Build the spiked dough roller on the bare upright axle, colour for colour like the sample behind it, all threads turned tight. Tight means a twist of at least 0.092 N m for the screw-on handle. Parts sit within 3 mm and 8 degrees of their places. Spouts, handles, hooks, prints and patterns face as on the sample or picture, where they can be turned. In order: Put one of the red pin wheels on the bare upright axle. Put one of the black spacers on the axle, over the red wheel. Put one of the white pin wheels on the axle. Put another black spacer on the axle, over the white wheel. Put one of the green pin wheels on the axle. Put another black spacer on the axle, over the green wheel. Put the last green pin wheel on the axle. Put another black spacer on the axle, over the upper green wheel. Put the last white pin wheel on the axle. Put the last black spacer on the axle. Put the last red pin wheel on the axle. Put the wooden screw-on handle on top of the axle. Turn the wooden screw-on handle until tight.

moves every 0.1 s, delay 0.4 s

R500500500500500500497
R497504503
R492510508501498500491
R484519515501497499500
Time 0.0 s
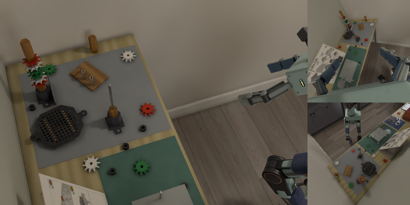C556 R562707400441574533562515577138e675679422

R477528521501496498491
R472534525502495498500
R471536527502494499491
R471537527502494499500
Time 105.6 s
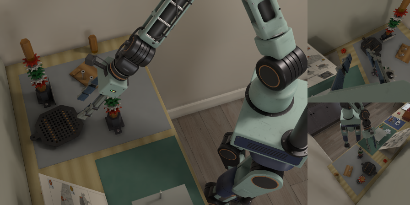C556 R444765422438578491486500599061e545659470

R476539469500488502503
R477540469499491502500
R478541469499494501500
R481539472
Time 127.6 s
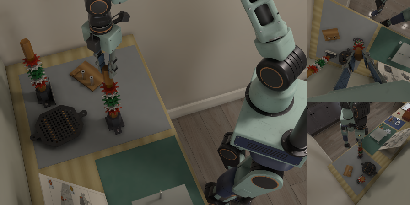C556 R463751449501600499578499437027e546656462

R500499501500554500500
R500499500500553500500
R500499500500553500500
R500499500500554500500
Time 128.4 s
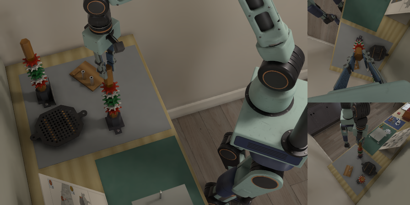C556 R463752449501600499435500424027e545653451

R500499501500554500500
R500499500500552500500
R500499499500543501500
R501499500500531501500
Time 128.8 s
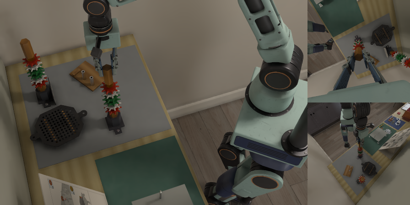C556 R463752449501600499400501494027e545652447

R501499500500516500500
hold
R500499500
hold
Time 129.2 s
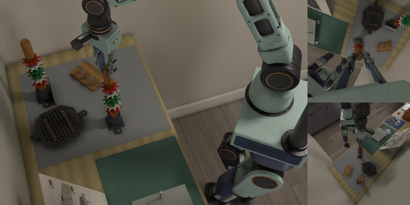C556 R463752449501600499422501563027e545652444

R500499500500500500513
hold
hold
hold
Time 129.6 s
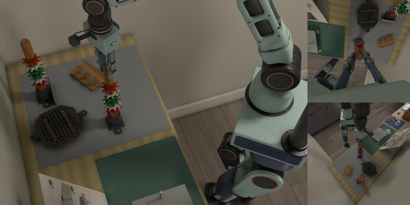C556 R463752449501600499432501573027e545652443

R500500500500498500500
R501500500500488500500
R501500500500476500500
R500501501500463500500
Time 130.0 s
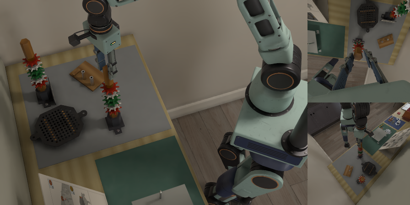C556 R463751449501600499432501574040e545652443

R500501500500453500500
R500500500500448500500
R500500500500446500500
R500500500500447500500e500502512
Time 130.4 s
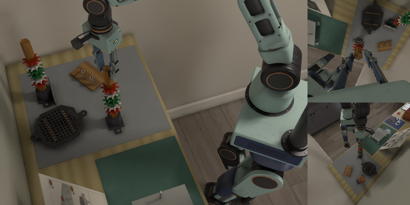C556 R463751449500600499416501554040e545651444

R500500500500446500500
R500500500500447500500
R500500499500447500500
R500500500500446500500
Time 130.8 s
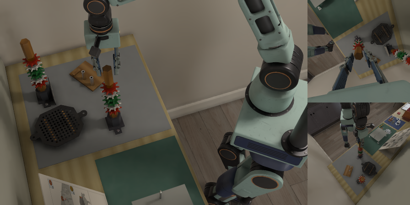C556 R463752449500600499402500479040e545652447

R500500500500447500500
R500500500500447500500e500504514
R499500500500447500500
R500500501500446500500
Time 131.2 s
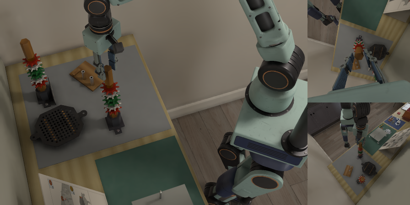C556 R463751449501600499447499415040e546653452

R500501500500446500500
R500501500500447500500
R500500500500446500500
R500500499500447500500e499507516
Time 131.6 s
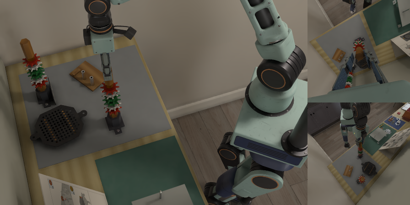C556 R463751449500600499524499403040e546654457

R500500499500448500500
R500500500500446500500
R500500500500446500500
R500501500500448500500
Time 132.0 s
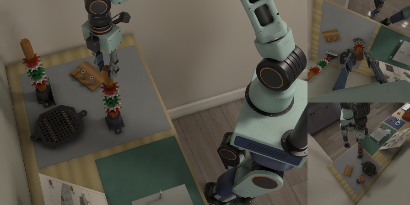C556 R463751449501600499587499450040e546656462

R500501500500446500500e498511519
R500500500500446500500
R500500500500449500500
R500500499500457500500
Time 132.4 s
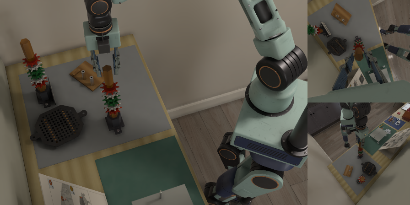C556 R463751449501600499596499527040e545659469

R500501499500468500500
R500501500500483500500
R500500500
hold
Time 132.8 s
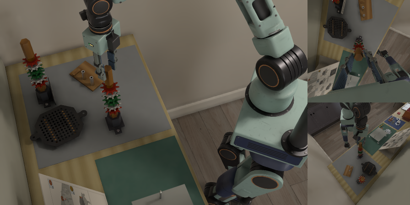C556 R463751449501600499550500587040e544664477

R500500500499500500485
hold
hold
hold
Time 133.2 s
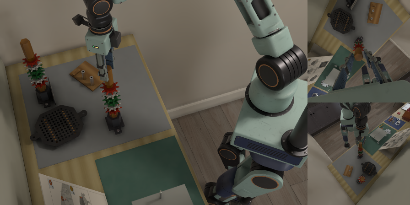C556 R463751449501600500530500595040e544666479

R500500500501502500500
R500500500500512500500
R500500500500524500500e501496495
R500500500500538500500
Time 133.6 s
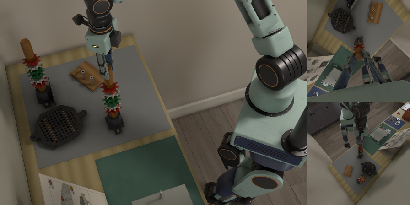C556 R463751449501600499529501596027e544666479

R500500500500549500500
R500500500500554500500
R500500500500555500500
R500499500500555500500
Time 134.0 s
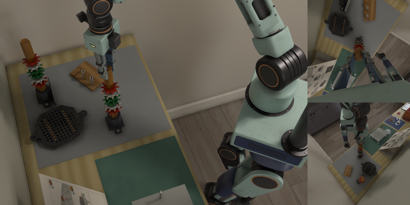C556 R463751449500600499552501585027e544665478

R500499500500555499500
R500499500500554499500
R500499501501554500500e501494487
R500499501501555500500
